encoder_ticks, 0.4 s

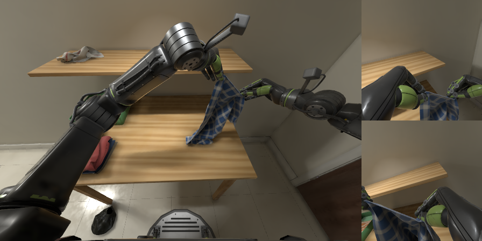R joints 108 82 -109 116 -96 15 -109, 520 -247 333, 31 82 -49, 95 -25 18, 0, tips 12 47 124, 21 47 125, 3 56 126, -12 47 122, -28 49 109. L joints 83 6 -55 100 41 -82 81, 504 -142 411, 17 -57 -80, -96 9 -27, 0, tips 14 -41 125, 17 -51 126, 4 -46 125, -13 -47 122, -27 -49 110. Torso joints 394. Base. Head 0 46. Camera 103 -3 604, 70 0 -72, 0 -100 0
3282,2977,811,3363,958,2219,810,0,12,47,124,21,47,125,3,56,126,-12,47,122,-28,49,109,2997,2116,1418,3182,2519,1117,2969,0,14,-41,125,17,-51,126,4,-46,125,-13,-47,122,-27,-49,110,394,0,0,2048,2047,2570

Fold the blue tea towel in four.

3277,2980,808,3360,977,2211,788,0,19,74,110,19,31,117,4,46,121,-12,48,122,-28,48,109,2997,2113,1418,3179,2518,1120,2967,0,18,-65,114,19,-37,120,5,-40,122,-13,-48,122,-27,-50,109,394,0,0,2048,2047,2570
